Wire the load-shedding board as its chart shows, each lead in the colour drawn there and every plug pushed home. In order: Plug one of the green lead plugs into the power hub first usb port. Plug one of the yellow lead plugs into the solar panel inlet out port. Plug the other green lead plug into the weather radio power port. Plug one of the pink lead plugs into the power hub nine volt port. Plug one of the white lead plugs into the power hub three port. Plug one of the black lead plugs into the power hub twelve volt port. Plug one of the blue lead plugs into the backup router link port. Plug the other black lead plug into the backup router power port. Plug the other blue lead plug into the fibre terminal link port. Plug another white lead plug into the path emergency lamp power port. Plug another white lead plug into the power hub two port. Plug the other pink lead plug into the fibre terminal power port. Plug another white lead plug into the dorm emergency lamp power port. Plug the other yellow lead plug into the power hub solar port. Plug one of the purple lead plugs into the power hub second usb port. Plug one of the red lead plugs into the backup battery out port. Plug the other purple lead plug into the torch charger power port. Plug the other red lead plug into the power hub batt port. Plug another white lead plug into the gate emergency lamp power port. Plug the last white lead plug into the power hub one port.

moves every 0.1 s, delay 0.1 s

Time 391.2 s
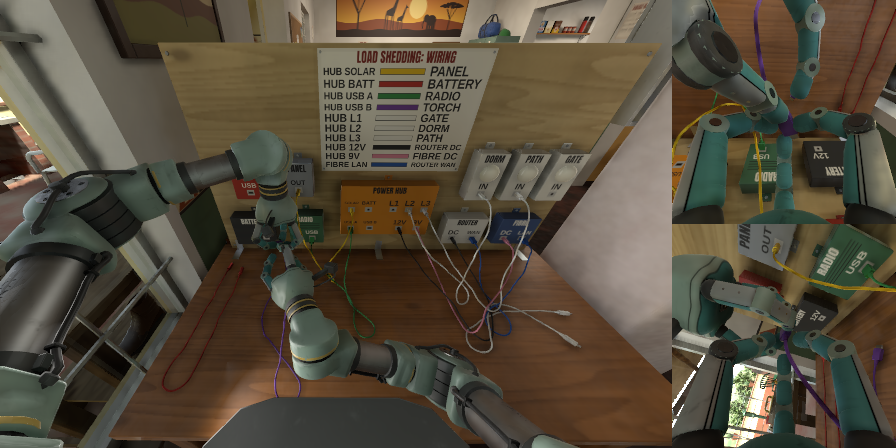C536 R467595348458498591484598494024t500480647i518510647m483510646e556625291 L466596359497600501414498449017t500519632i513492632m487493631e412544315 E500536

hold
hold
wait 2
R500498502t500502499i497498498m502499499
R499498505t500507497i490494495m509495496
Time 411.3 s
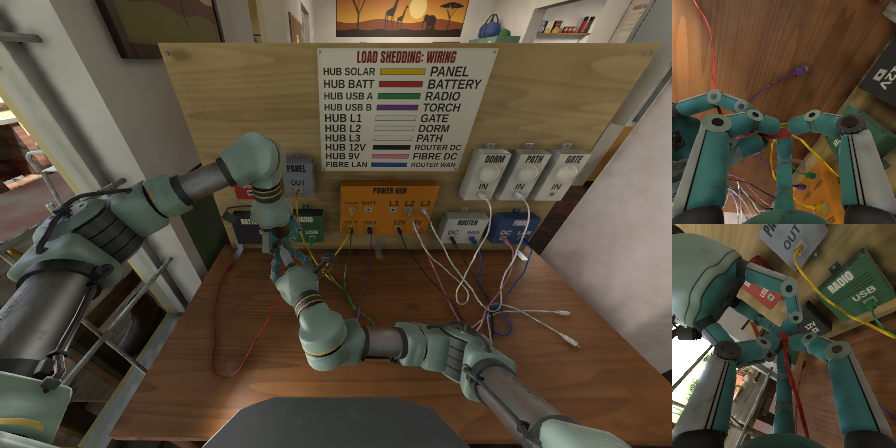C536 R468595351453496588513598512015t500485646i513508645m487507645e564616300 L464596359499600506422495563012t500513632i512493631m487493631e409553315 E500536

Rt500504501i497498501m503498501
Rt500504500i496498500m504498500
Rt500503499i496498498m504498498
Rt500508496i490494495m510494495
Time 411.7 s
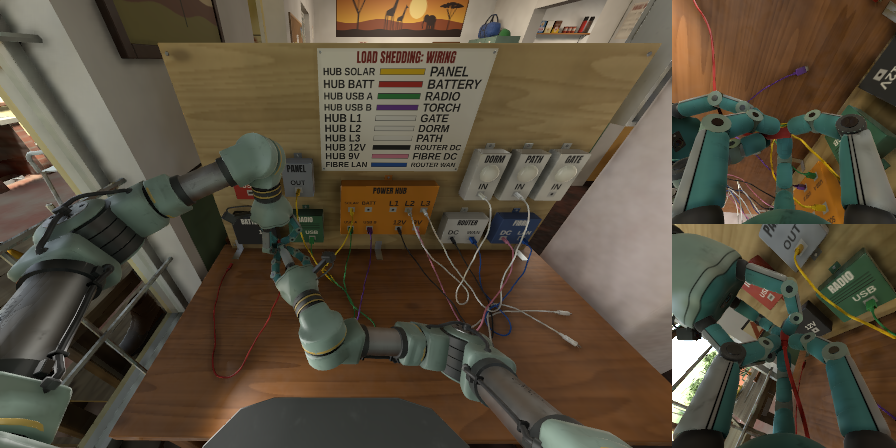C536 R468595351453496588513598512011t500488647i512507647m488507647e563616300 L464596359499600506422495563012t500513632i512493631m487493631e409553315 E500536

R500499501t500501500i499499500m501499500
R499499503t500502501i502501501m498501501
R499498503t500503499i496498498m504498498
Rt500510494i487493492m513493492 Li497500499m507505495
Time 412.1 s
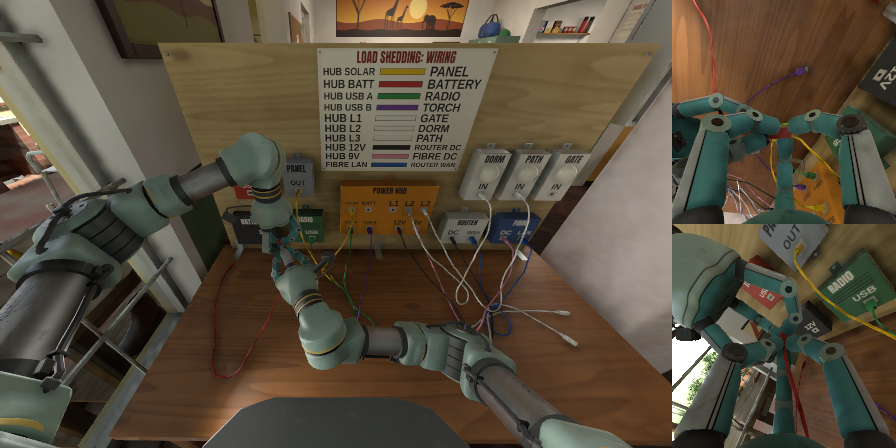C536 R468595352453496588513598512006t500490647i510506646m491505646e563615301 L463596359499600506422495562012t500513632i512493631m487494631e409553315 E500536

Rt500514491i481489487m519489487
Rt500514492m518489488
hold
hold
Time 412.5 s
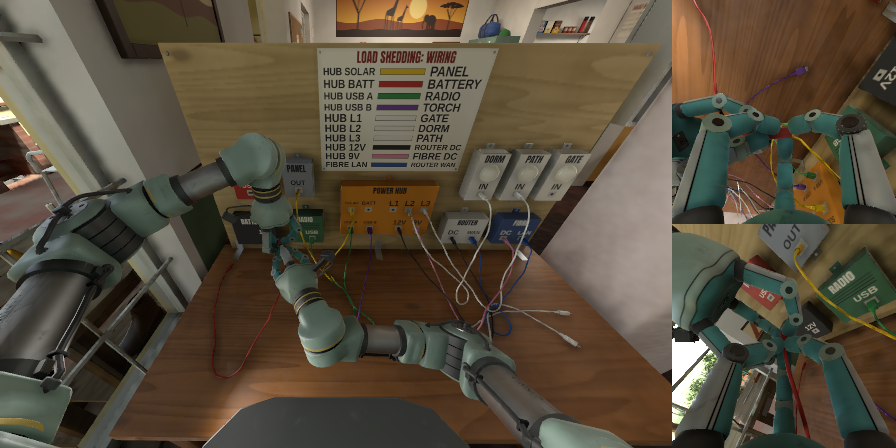C536 R467595352453496588513598512001t500492645i508504645m493504645e563615301 L463596359499600506422495562011t500514632i512494631m487494631e409553315 E500536

Lt500498499i499500500m504502498
R500499499 Lt500499500i500499500m501500500
Lt500502500i501499500m499499500
Lt500503500i503498500m498499500
Lt500504499i504497500m497498499
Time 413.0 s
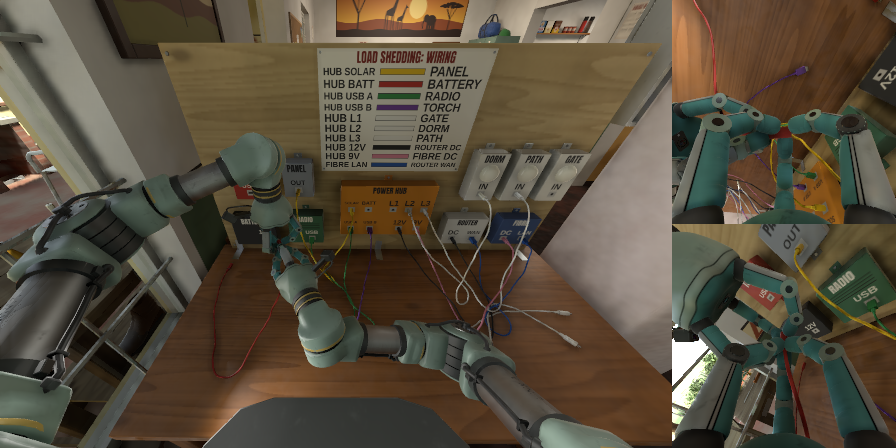C536 R467595352453496588513598512001t500492645i508504645m493504645e563615301 L463596359499600506422495563014t500515632i512494631m486493632e409553315 E500536

Lt500504499i504497500m497498499
Lt500503500m498499500
Li503498500
hold
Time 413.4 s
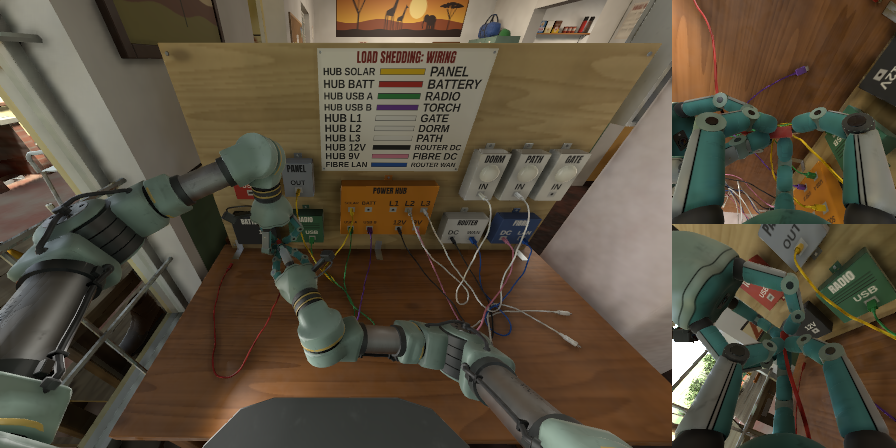C536 R467595353453496588513598512001t500492645i508504645m493504645e563615301 L464596359499600506422495563022t500519632i516492631m483491631e409553315 E500536

Li502498501
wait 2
L498494502i500499501
L494489506
L492479507t500501500i499500501
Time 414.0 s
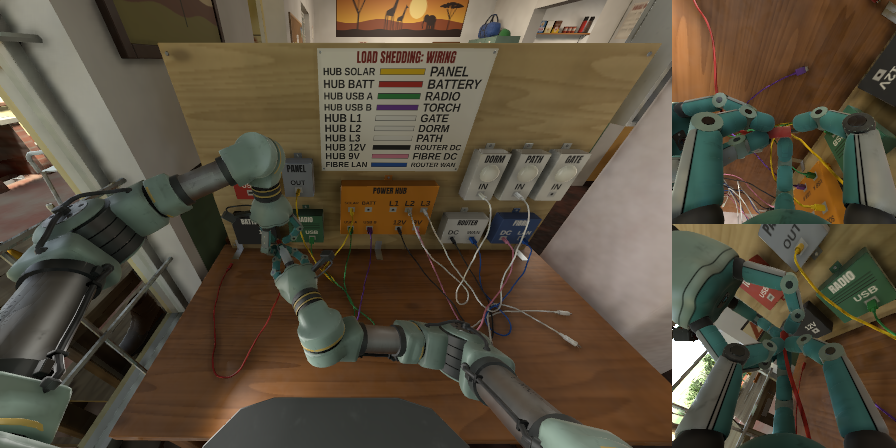C536 R467595352453496588513598512001t500492645i508504645m493504645e563615301 L463595359499600506422495563024t500520632i518490632m483491631e409552315 E500536

L491471505500502501500m500499500
L489467498499508501500i500500501m499499501
L487470492498515500500m499498501
Re504486511 L489479491498514500500
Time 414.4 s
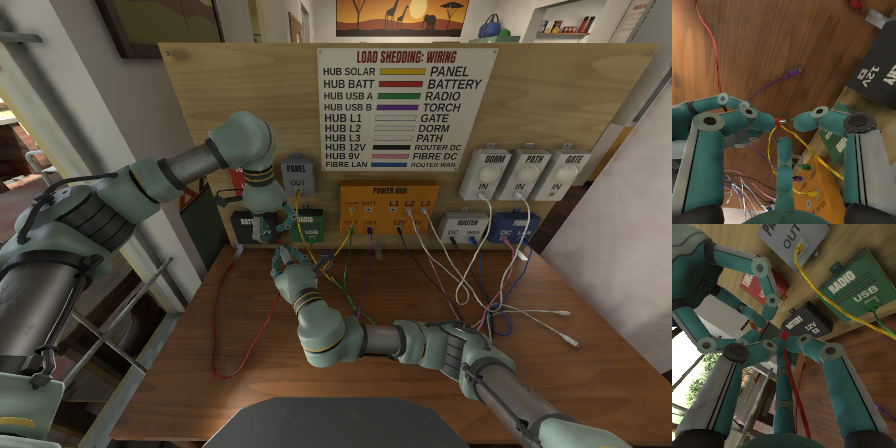C536 R467595352453496588513598512001t500492645i508504645m493504645e563615301 L459586360498600505427496569025t500521632i518490632m482491632e408546314 E500536

Re506474520
Re506464526
Re504461526
Re502458526
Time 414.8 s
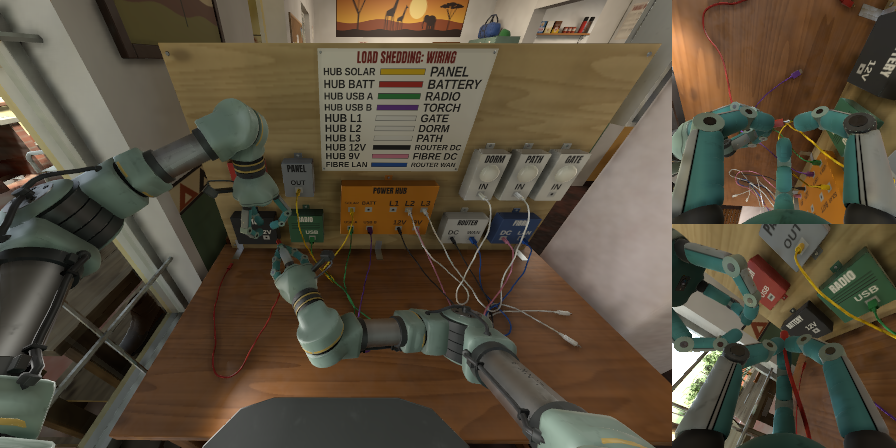C536 R467595352453495588513598512001t500492645i508504645m493504645e564605308 L457583359499600504433497574025t500521632i518490633m482490632e407544313 E500536

Re499457524
R498501501500501500500e493467518 L499499495500504500500
R492507506499503500500e484485509 L495501490498512500500
R483515513499507500500e472503500 L492502487497517500500
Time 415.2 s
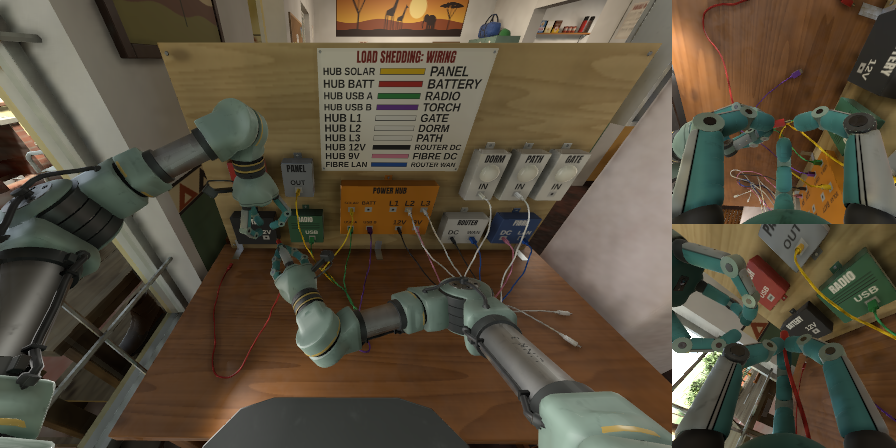C536 R466596353454495589513598512001t500492645i508504645m493504645e562594314 L456583358499600503436497577025t500521632i518490633m482490632e405545312 E500536

R475522519499511500500e458514494 L492502488497517500500e492503496
R469528525499514500500 L494501491498512500500
R465533528498516499500
R463535530498516499500
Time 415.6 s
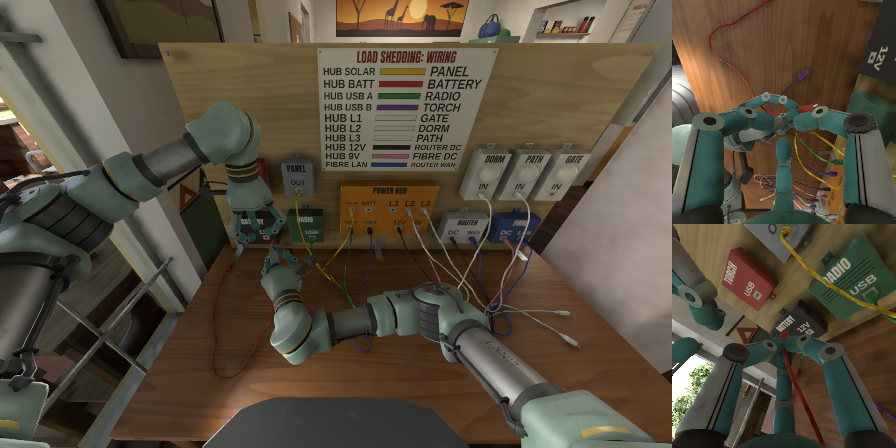C536 R457606362467497594514599509001t500492645i508504645m493504645e546600311 L454584355499600500449499586025t500521632i518490633m482490632e403545311 E500536

R464535529498516499500
R466533528498515500500
R471528525498513500500
R482517516499509500500
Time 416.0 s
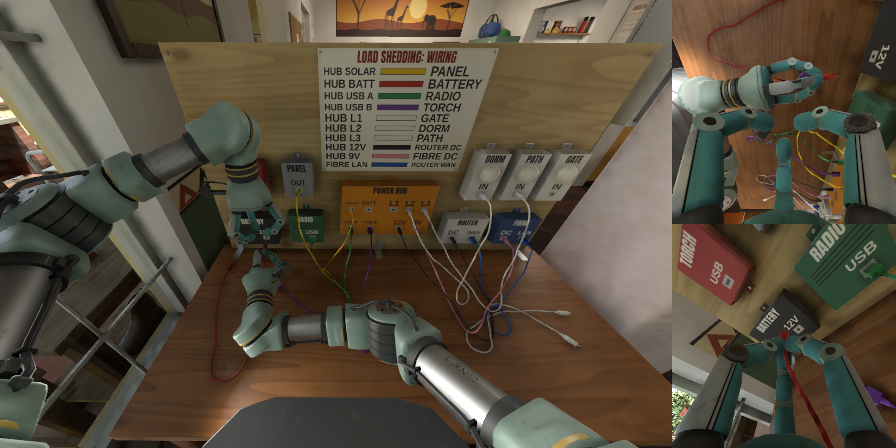C536 R447616371483498599516599504001t500492645i508504645m493504645e528603305 L454584355499600500450499586025t500521632i518490633m482490632e403545311 E500536

hold
R500501501
hold
hold
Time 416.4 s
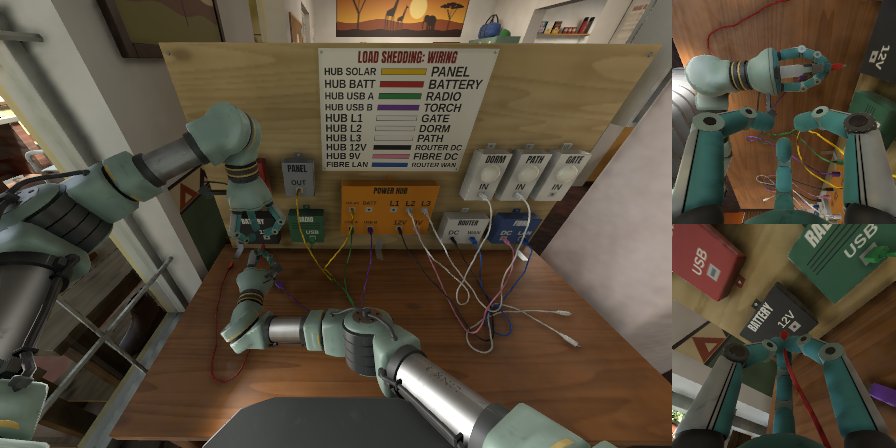C536 R444620374489499599516599503001t500492645i508504645m493504645e517602300 L454584355499600500450499586025t500521632i518490633m482490632e403545311 E500536

hold
hold
L509494503
L519487510
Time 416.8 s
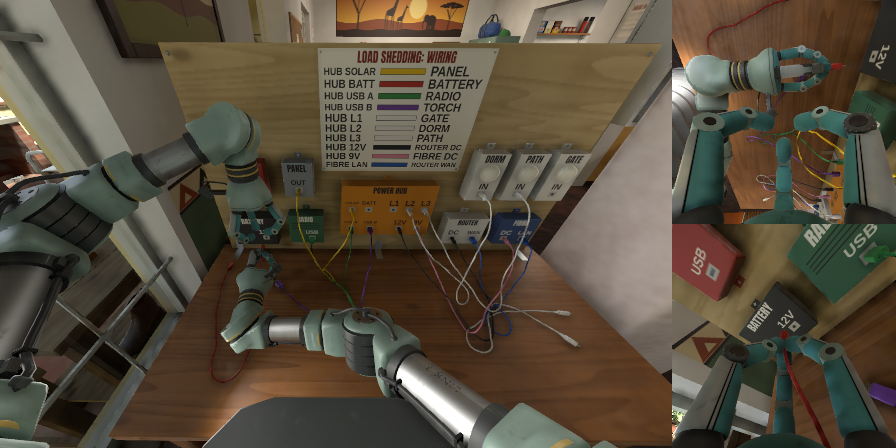C536 R443620374489499599517599503001t500492645i508504645m493504645e517602300 L455584355499600500449499586025t500521632i518490633m482490632e404545311 E500536

L533479518
L541474524500500500500
L546471526
L545471526
